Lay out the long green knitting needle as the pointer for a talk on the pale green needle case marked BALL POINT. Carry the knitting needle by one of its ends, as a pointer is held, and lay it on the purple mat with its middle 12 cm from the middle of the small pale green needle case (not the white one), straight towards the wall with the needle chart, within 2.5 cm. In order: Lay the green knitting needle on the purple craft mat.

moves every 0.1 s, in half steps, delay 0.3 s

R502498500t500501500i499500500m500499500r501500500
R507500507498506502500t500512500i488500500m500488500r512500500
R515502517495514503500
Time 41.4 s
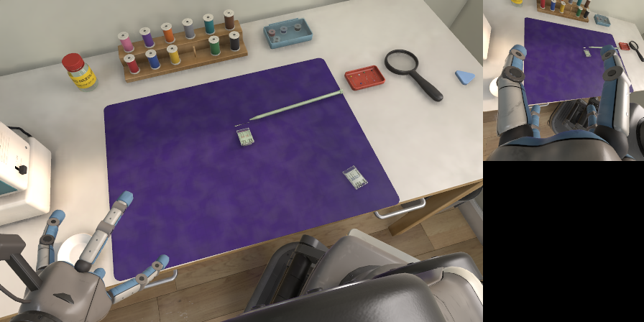C562 R453601273509559580589532467126t500427623i572500623m500572623r428500623e507534242

R526504532491524506500t500511499i489500499m500489499r511500499
R536508546488534508500t500507499i490500499m500490499r510500499
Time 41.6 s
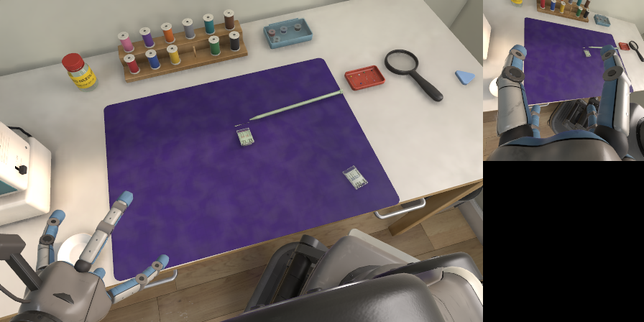C562 R454601273510560579588532465126t500430624i570500624m500570624r430500624e507534242

R542512555486544507500t500506500i489500500m500489500r511500500
R545514560486550507500t500505500i488500500m500488500r512500500
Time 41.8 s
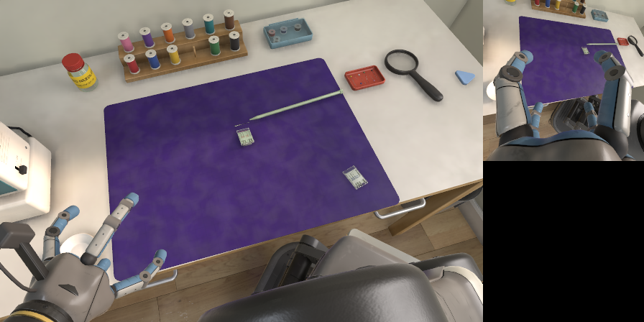C562 R456602277516563576584532456108t500439623i560500624m500561624r439500624e507534244

R548514565486552509500t500505500i488500500m500488500r512500500
R552516565486554509500t500507500i488500500m500488500r512500500
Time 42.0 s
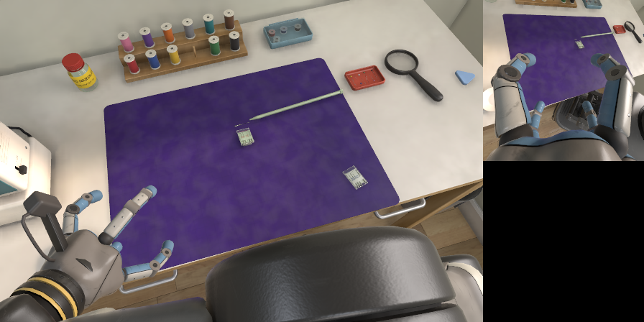C562 R459603281523566572578532446101t500442623i557500623m500557623r443500623e507534246

R552516565486554509500t500508500i488500500m500488500r512500500
R551514563488554508500t500509500i488500500m500488500r512500500
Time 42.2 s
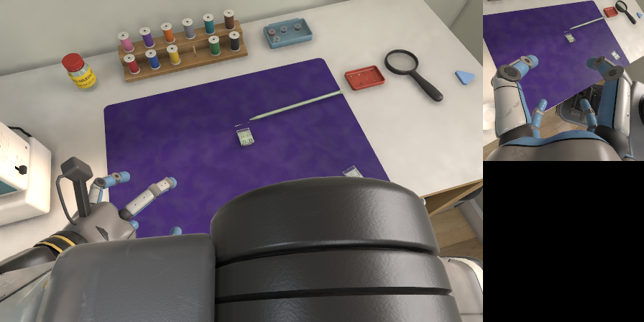C562 R466605289537572559560530426088t500446623i548500623m500548623r452500623e507534253

R553514563488554508500t500509500i488500500m500488500r512500500
R553516563490552510500t500509500i488500500m500488500r512500500
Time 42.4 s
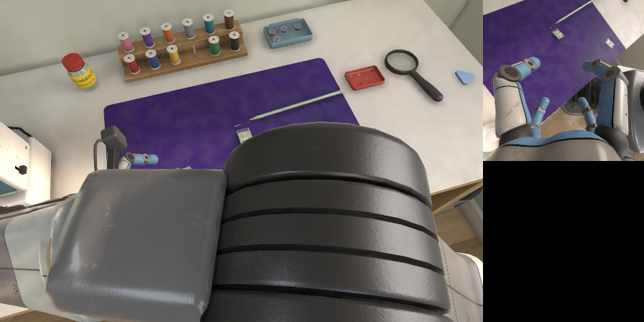C562 R470607294544575550547528416080t500449623i543500623m500543623r457500623e507534256

R553516561490552510500t500512500i488500500m500488500r512500500
R553516561490552510500t500512500i495500500m500495500r505500500
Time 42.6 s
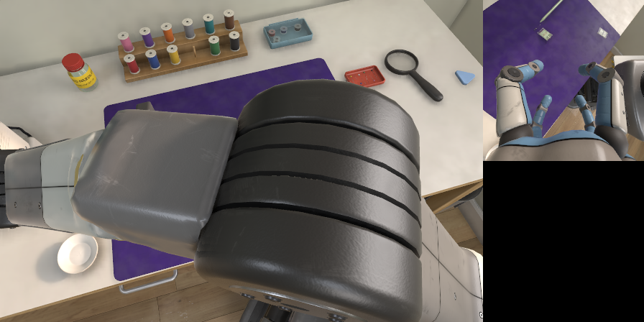C562 R477609303552579533523524406065t500456623i535500623m500535623r465500623e507535265

R555516562489554512500t500512500i495500500m500495500r505500500
R557516560491554513500t500509500i499500500m500499500r501500500
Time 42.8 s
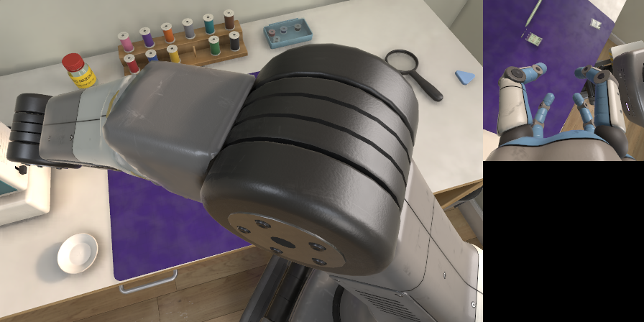C562 R482611309554582519502521402053t500462623i528500623m500528623r472500623e508537271

R558514558492552511500t500508497i484500494m500484494r516500494
R558516558491552513500t500505500i498500500m500498500r502500500
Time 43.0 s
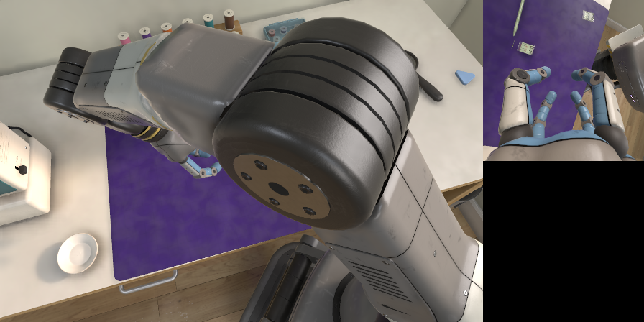C562 R486613314553584508486518403044t500468623i526500623m500526623r474500623e509537274

R556516558493552515500t500511496i484500493m500484493r516500493
R558516558493554515500t500520491i475500485m500475485r525500485
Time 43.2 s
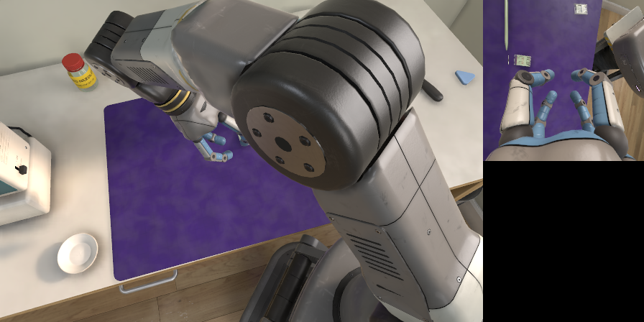C562 R494615322548587491461512409034t500475623i522500623m500522623r478500623e513540284

R560518557495554515500t500499501i505500502m500505502r495500502
R561518555495552515500
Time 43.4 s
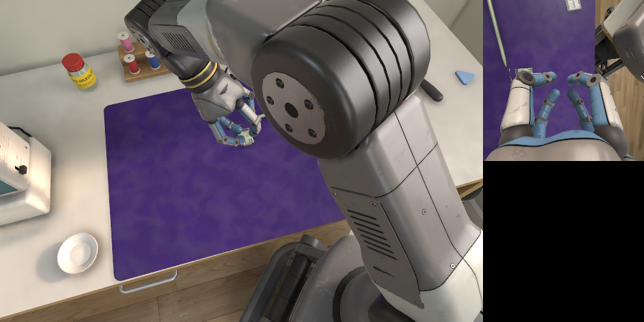C562 R499617329540589479443506418025t500478622i517500621m500517621r483500621e517542291

R563516555497550516500
R564518557497552518500i509500503r491500503
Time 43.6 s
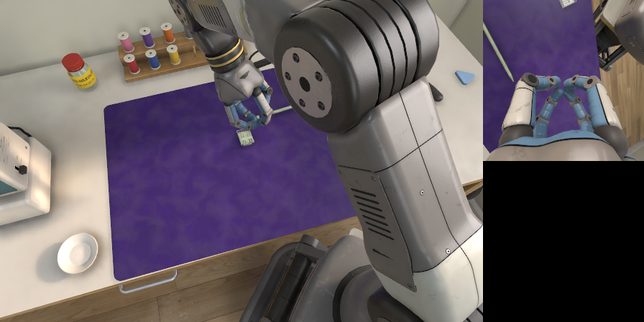C562 R505620335529590469426501432005t500489617i506500616m500508617r494500616e521545297

R564518556498552518500
R564518556500552518500m500502500
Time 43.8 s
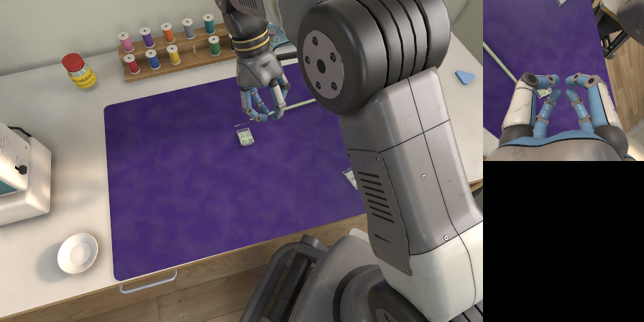C562 R512622341517591462415495448027t500479622i519500622m500519622r481500622e527548302

R567518554502552521500
R567518554502550521500
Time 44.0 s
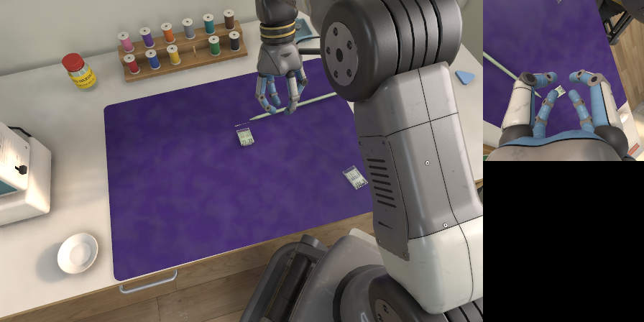C562 R518624348503591459407488466030t500478623i522500623m500522623r478500623e533552307

R567518554502552521500
R569518552504552521500
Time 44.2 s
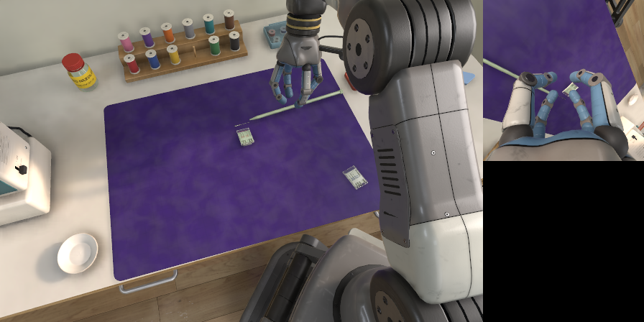C562 R525626354488591460403481486031t500478623i522500623m500522623r478500623e540556311

R566516550506548520500
R559514544507544518500
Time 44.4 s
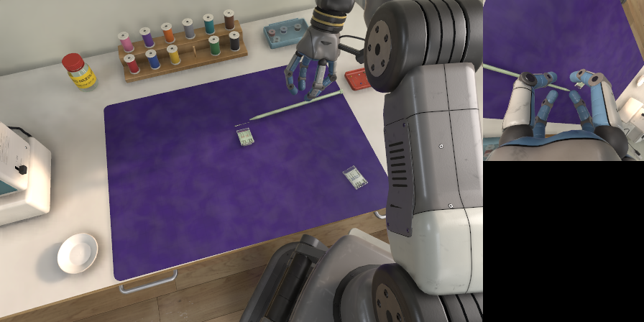C562 R531628361473589464404473505032t500478623i522500623m500523623r478500623e547561314

R550512536506538513500
R539510530506530511500
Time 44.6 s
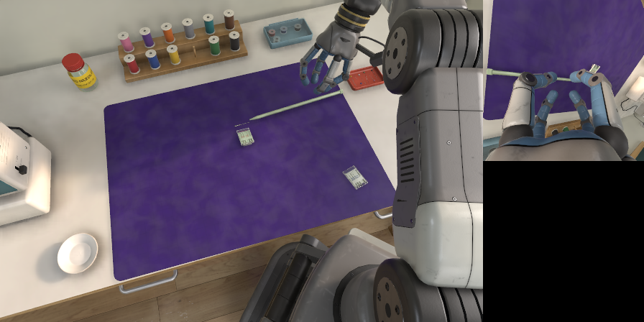C562 R538630367460587472409465522032t500478623i522500623m500523623r478500623e554566316

R528508522504522509500
R520504514503516507500
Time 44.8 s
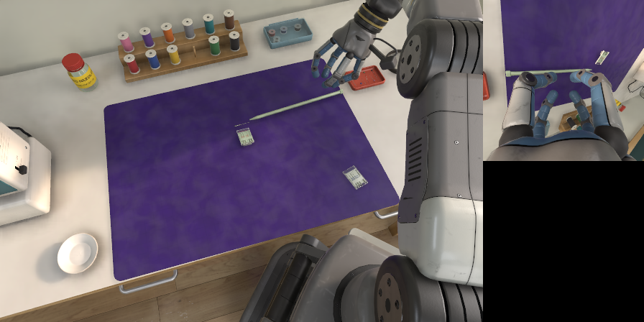C562 R544632371452585480415460535032t500478623i522500623m500523623r478500623e560570316

R511500508
R504498503502502500500
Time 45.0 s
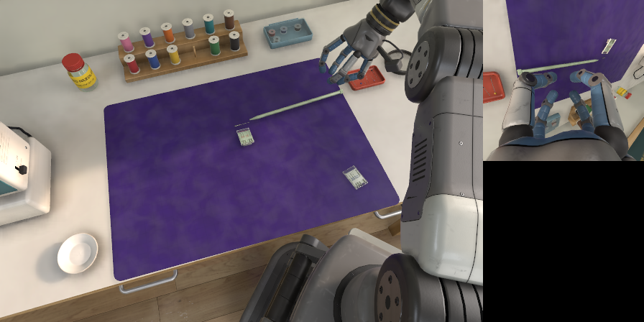C562 R547633374447584486420456542032t500478623i522500623m500523623r478500623e562572317

hold
hold
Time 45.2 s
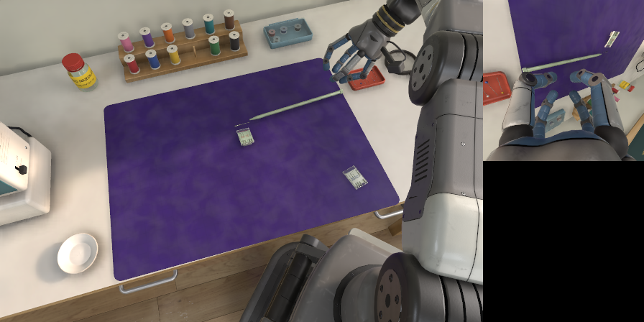C562 R548633376445583488422455544032t500478623i522500623m500523623r478500623e564574317

hold
hold
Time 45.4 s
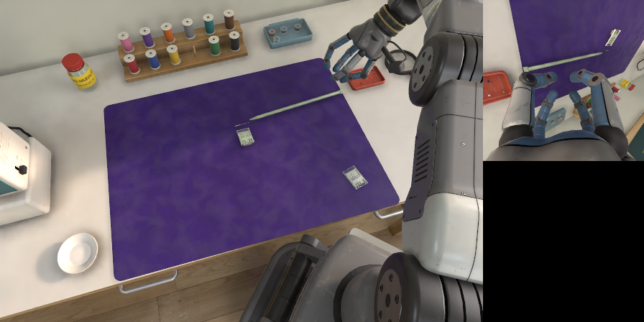C562 R548633376445583489422455544032t500478623i522500623m500523623r478500623e564573317

hold
R499496496
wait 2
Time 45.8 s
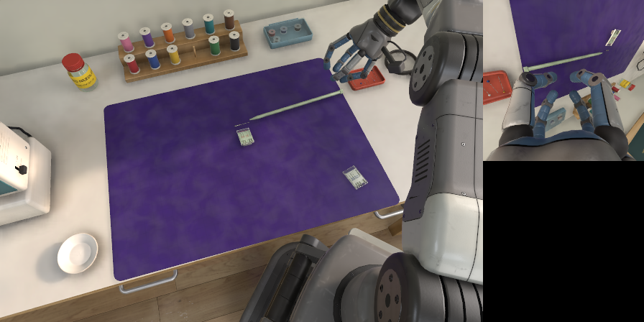C562 R548633376445583489422455544032t500478623i522500623m500523623r478500623e564573317

R500500500
R496514497500502500500
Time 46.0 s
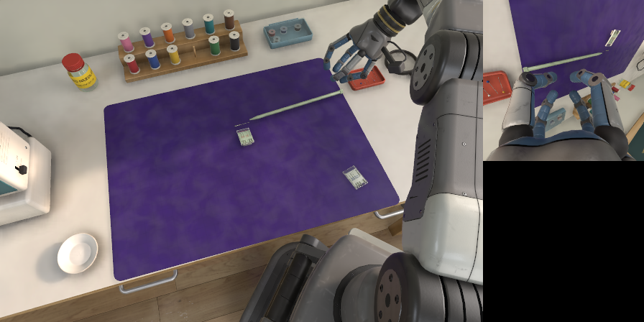C562 R548633375445583489422455544032t500478623i522500623m500523623r478500623e564573316

R493532495
R493546495
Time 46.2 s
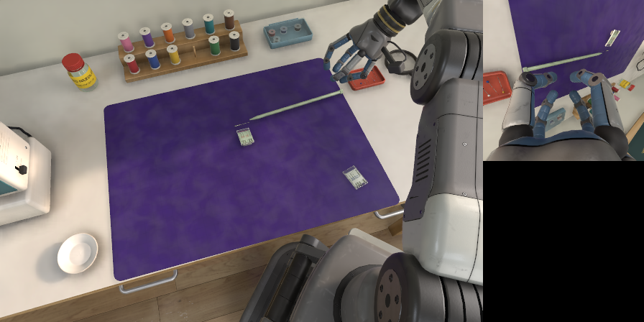C562 R548633375445583489422455544032t500478623i522500623m500523623r478500623e564573316

R496556497500502500500
R498550498
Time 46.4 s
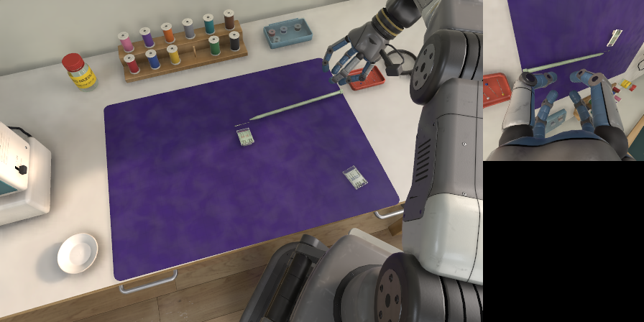C562 R547637375445583489423455545032t500478623i522500623m500523623r478500623e563572316

R498536498
R500524498
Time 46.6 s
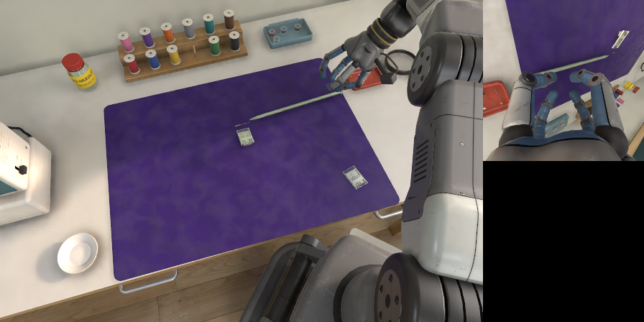C562 R547643375445583489423455545032t500478623i522500623m500523623r478500623e563575317

R500514500
R500508500
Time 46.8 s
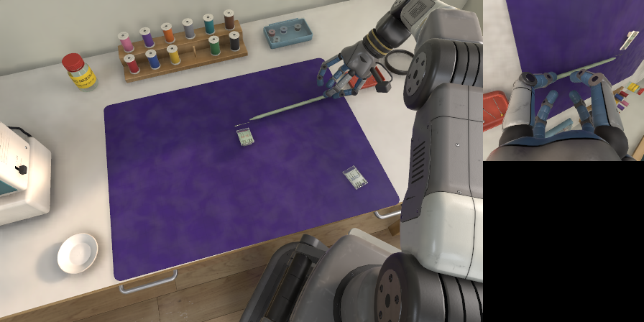C562 R547647375445583489423455546032t500478623i522500623m500523623r478500623e563576317

R500502498
R500502498
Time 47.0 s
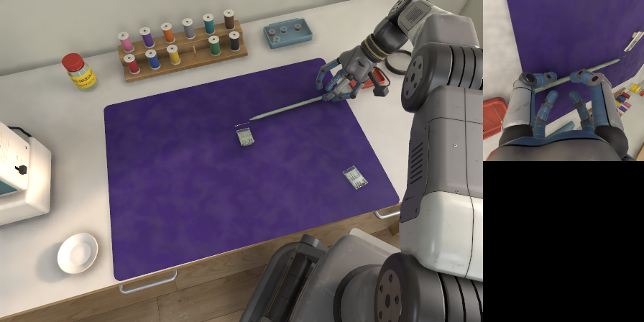C562 R547650375445583490423455546032t500478623i522500623m500523623r478500623e563579318

Rt500498501
hold
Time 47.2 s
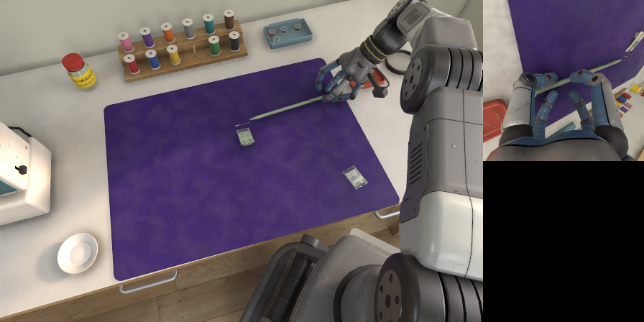C562 R547650374445583490423455546030t500479622i522500623m500523623r478500623e563579318

Rt500497502
Rt500502501i495500500m500495500r505500500
R500500500
R502502502t500503501i495500500r505500500
Rt500504501i495500500m500495500r505500500
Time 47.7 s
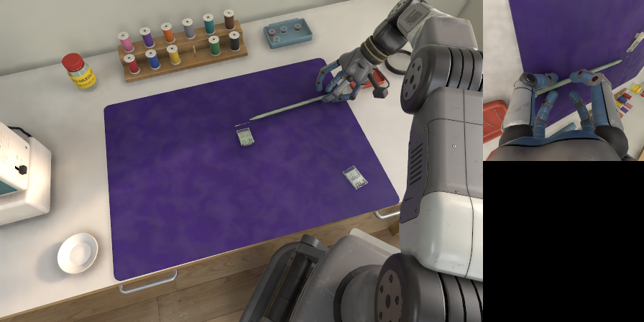C562 R547650374445583490423455546029t500480622i522500623m500522623r478500623e563579318

R502500500t500504501i495500500m500495500r505500500
R502500500t500504500i495500500m500495500r505500500
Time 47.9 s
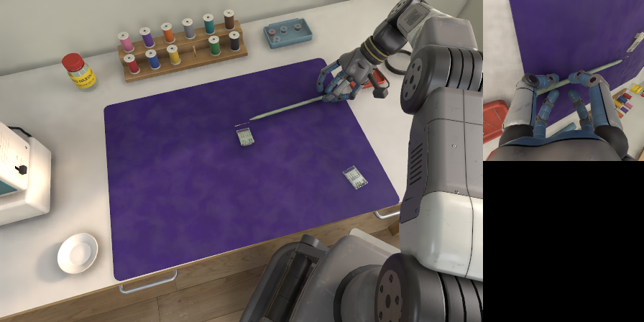C562 R547650375445583490423455546023t500483623i518500623m500519623r482500623e563580318

Rt500505500i494500500m500495500r506500500
Rt500505500i494500500m500495500r506500500
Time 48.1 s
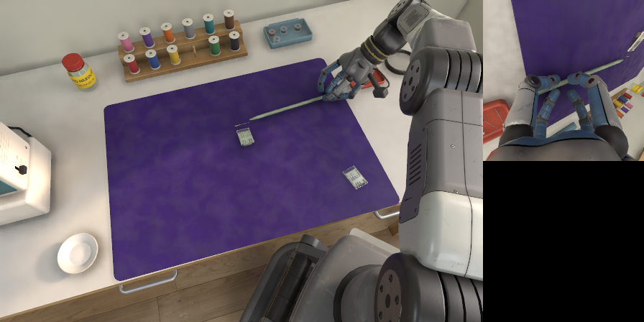C562 R547651375445583490423455546018t500485623i516500623m500517623r484500623e564580318

Rt500499500i494500500m500495500r501500500
Ri494500500m500495500r500500499
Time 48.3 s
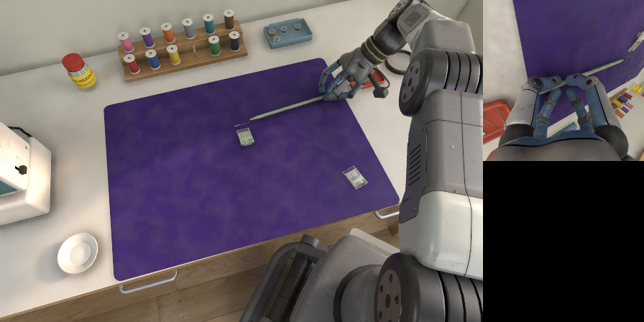C562 R547651375445583490423455546013t500488623i513500624m500514623r486500624e564581318

Ri494500500m500494500
Ri494500499m500494500
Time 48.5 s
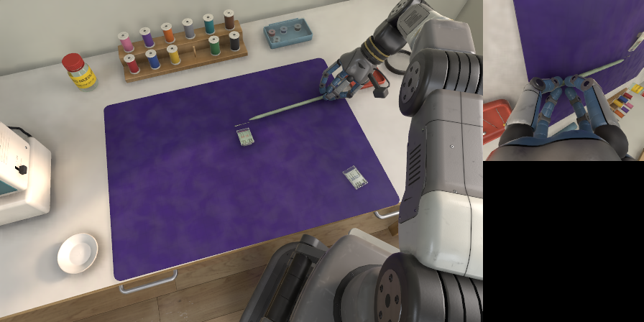C562 R547651375445583490423455546009t500489624i510500624m500511623r487500624e564581318

Rm500494499
R500498498t500511494i482500487m500483488r518500490
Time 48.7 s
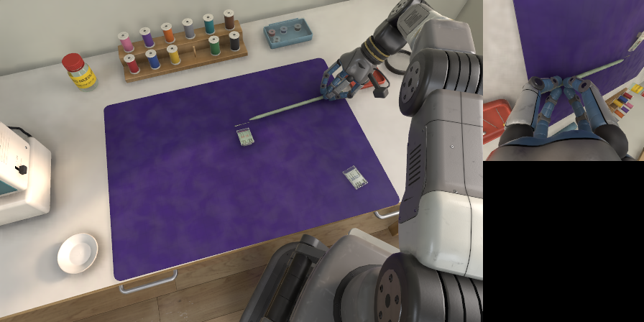C562 R547651375445583490423455546008t500487623i507500624m500509624r487500624e564581318

Rt500519488i471500476m500472477r528500480
Rt500516491i476500481m500477482r523500485
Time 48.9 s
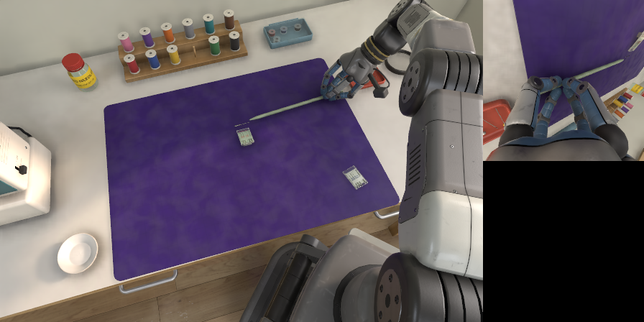C562 R547651375445583490423455546007t500487623i506500625m500508625r487500623e564581318

Rt500515491i475500481m500476481r523500484
Rt500518488i471500476m500472477r527500480
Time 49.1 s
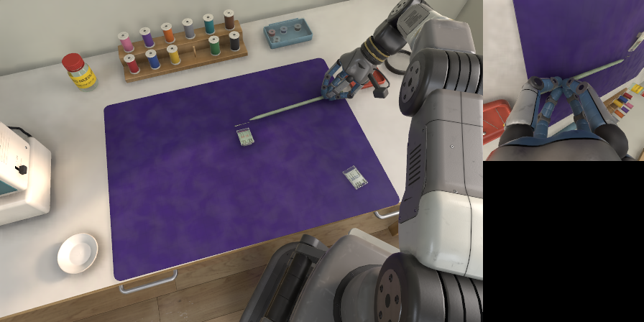C562 R547651375445583490423455546002t500490621i504500623m500506623r490500622e564581318

Rt500520485i468500471m500469472r531500475
R500492498
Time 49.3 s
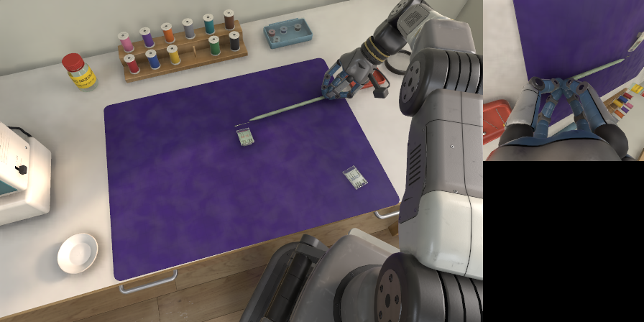C562 R547651375445583490423455546002t500491621i504500623m500506623r490500622e564581318

R500484498
R500472498
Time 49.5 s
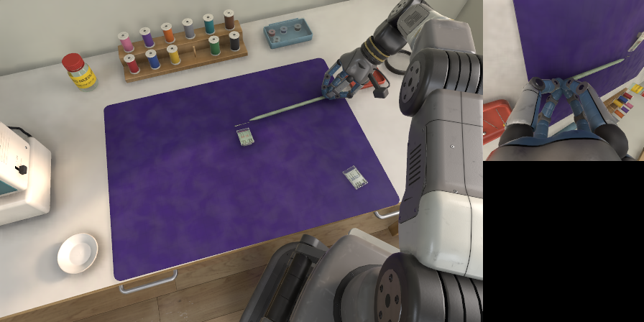C562 R547651375445583490423455546001t500491621i504500622m500506623r490500622e564581318

R500462498
R500456500
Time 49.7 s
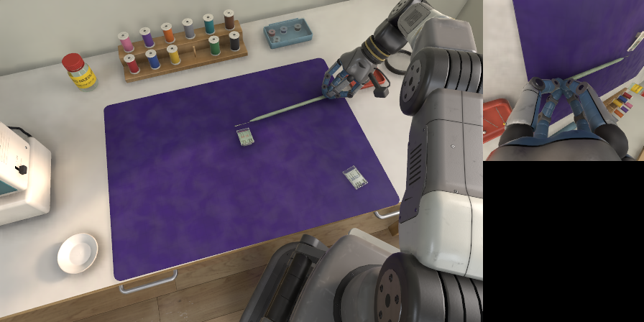C562 R547649375445583490423455546001t500491621i503500622m500506623r491500622e564579318

R500456498
R498462498
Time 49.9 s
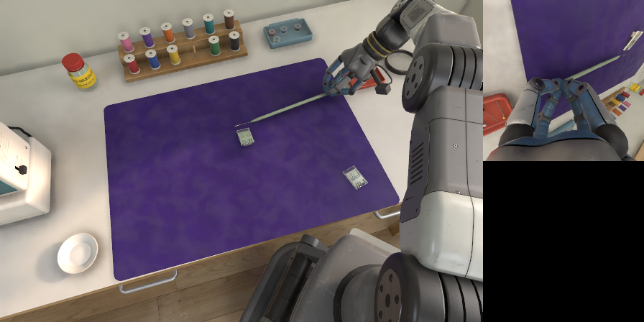C562 R547645375445583490423455546001t500491621i503500622m500506623r491500622e564577317

R500470498
R500484498
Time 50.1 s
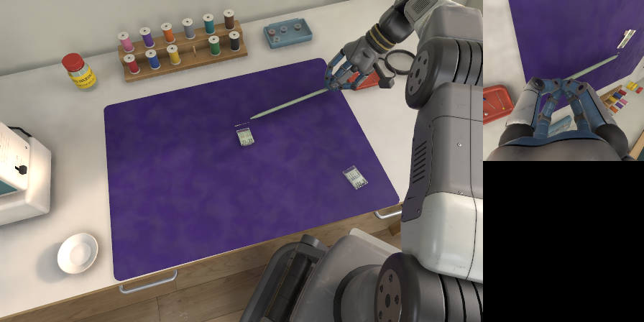C562 R547641375445583490423455546001t500491621i503500622m500506623r491500622e563574317

hold
hold
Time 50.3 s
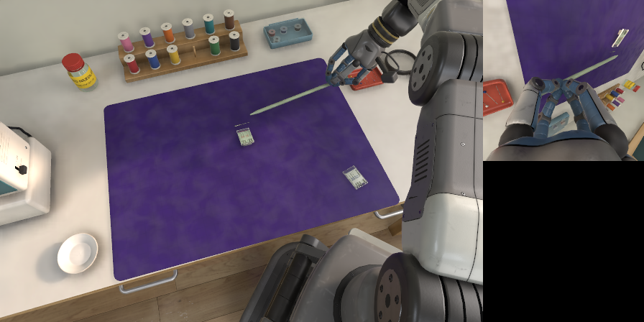C562 R547638375445583490423455546001t500491621i503500622m500506623r491500622e563572316

R482494498500504502500
R462490499499510504500
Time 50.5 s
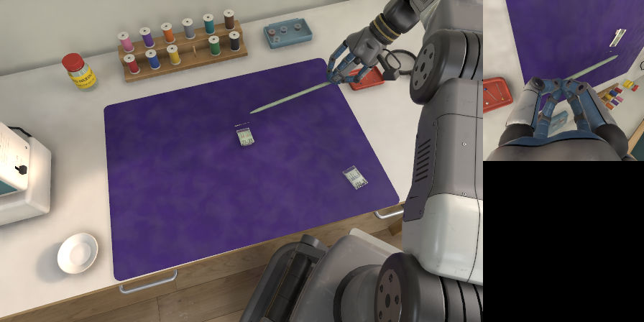C562 R547637375445583490423455546001t500491621i503500622m500506623r491500622e563572316

R442490497499516506500
R427490496498522510500
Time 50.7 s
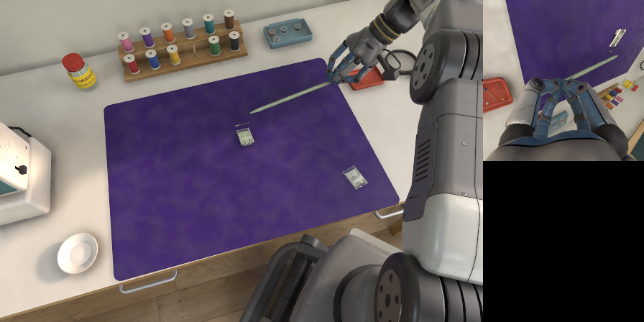C562 R546637375445583490424455547001t500491621i503500622m500506623r491500622e563571316

R422492495498524510500t500521484i468500469m500467469r532500471
R420496494498524508500
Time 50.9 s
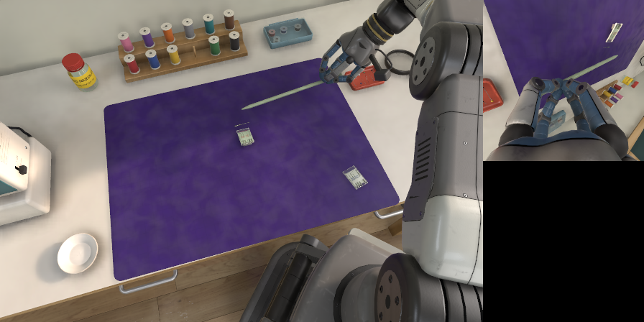C562 R542636375443582492426454550001t500491621i503500622m500506623r491500622e562569316

R419504496501524504500t500524481i465500464m500464464r535500467
R421512497502524502500t500526478i463500459m500462459r537500462
